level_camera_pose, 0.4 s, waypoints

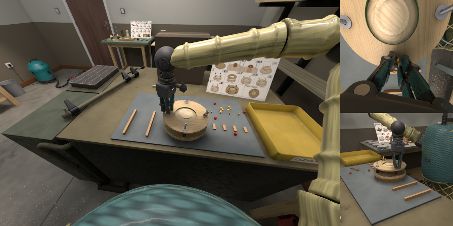R -13 373 430, -1 100 1, -50 0 -87, 18. Camera 516, 0 69 73, 100 0 0
R497593357499600501450500413018

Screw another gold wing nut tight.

R503591349499600501450500413018
